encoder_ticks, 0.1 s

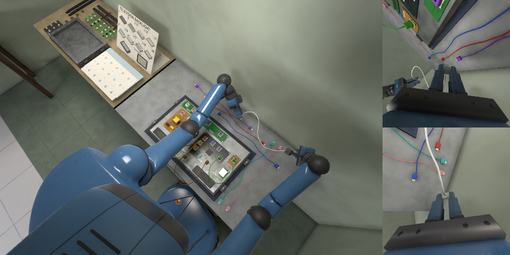R joints -7 51 70 15 -96 59, 751 -68 168, 36 31 -88, 64 61 47, 17. L joints 20 50 55 48 -112 -45, 671 272 127, 5 -72 -70, 67 54 -50, 17. Torso joints 573. Base. Camera 201 -31 1155, 18 36 -92, 83 -55 -6
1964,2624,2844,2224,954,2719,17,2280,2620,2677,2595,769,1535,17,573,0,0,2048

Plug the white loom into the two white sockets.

1951,2628,2857,2247,923,2781,0,2301,2610,2710,2603,771,1466,0,573,0,0,2048
